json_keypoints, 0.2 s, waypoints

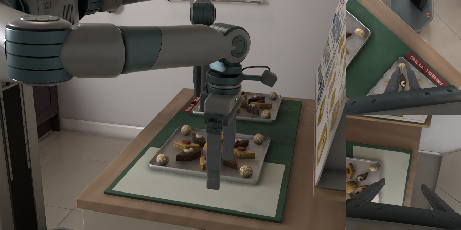R 651 -275 94, 0 0 -100, -1 -100 0, 128. L 466 279 72, 1 0 -100, -76 65 -1, 23. Base. Camera 815 -1118 518, -29 90 -34, 95 31 0
{"right": {"points": [650.3, -275.6, 214.5, 651.1, -201.3, 94.7, 650.1, -349.3, 94.3]}, "left": {"points": [464.8, 279.7, 191.9, 449.3, 293.4, 71.7, 482.2, 265.4, 72.1]}, "base": [0.0, 0.0, 0.000]}

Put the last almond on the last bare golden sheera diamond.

{"right": {"points": [650.2, -275.6, 214.3, 651.0, -201.3, 94.4, 650.0, -349.3, 94.1]}, "left": {"points": [428.8, 333.8, 187.4, 412.5, 348.1, 67.4, 445.8, 320.6, 67.4]}}
